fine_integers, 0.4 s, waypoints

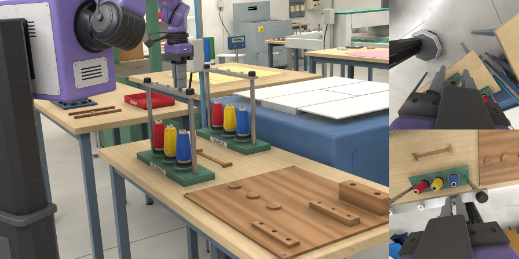R 424 -136 287, 0 0 -100, -43 -90 0, 14. L 360 330 361, 0 0 -100, 97 26 0, 41. Base. Camera -784 -1088 534, 77 58 -25, 59 -81 -6
42352,-13648,28686,30657,-6848,-54,1390,36042,33000,36089,19147,24868,-34,4145,0,0,0

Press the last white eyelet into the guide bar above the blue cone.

42314,-13621,28144,30656,-6847,-49,0,36004,32986,36085,19147,24867,-32,4145,-5,1,2
